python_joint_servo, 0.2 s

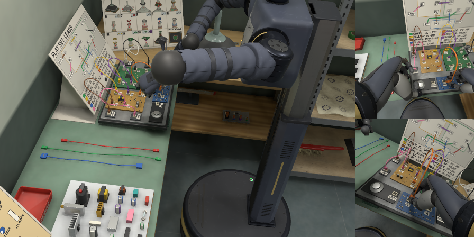R joints 42 56 -83 127 11 -59 93, 419 -134 858, 2 28 -96, 100 -1 2, 0, tips 16 37 124, 17 55 125, 6 45 63, -10 43 56, -22 42 51. L joints 100 31 -125 125 -137 51 -39, 437 18 956, -14 -52 -84, -93 -21 29, 17, tips 17 -24 106, 17 -69 108, 7 -43 74, -10 -40 66, -21 -40 59. Torso joints 755. Base. Camera 308 1279 1899, 1 -76 -65, -99 -8 7
right.servo_j([0.741, 0.972, -1.456, 2.211, 0.188, -1.035, 1.623])
right.gripper.move(0.000)
right.move_thumb(0.016, 0.037, 0.124)
right.move_index(0.017, 0.055, 0.125)
right.move_middle(0.006, 0.045, 0.063)
right.move_ring(-0.010, 0.043, 0.056)
right.move_little(-0.022, 0.042, 0.051)
left.servo_j([1.753, 0.539, -2.174, 2.179, -2.391, 0.882, -0.679])
left.gripper.move(0.017)
left.move_thumb(0.017, -0.024, 0.106)
left.move_index(0.017, -0.069, 0.108)
left.move_middle(0.007, -0.043, 0.074)
left.move_ring(-0.010, -0.040, 0.066)
left.move_little(-0.021, -0.040, 0.059)
torso.move(0.755)
base.move(0.000, 0.000, 0.000)

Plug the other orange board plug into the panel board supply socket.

right.servo_j([0.735, 0.959, -1.488, 2.169, 0.148, -1.003, 1.656])
right.gripper.move(0.001)
right.move_thumb(0.018, 0.048, 0.120)
right.move_index(0.018, 0.046, 0.122)
right.move_little(-0.021, 0.041, 0.051)
left.servo_j([1.750, 0.538, -2.175, 2.176, -2.393, 0.881, -0.678])
left.gripper.move(0.018)
left.move_little(-0.021, -0.040, 0.060)
torso.move(0.756)
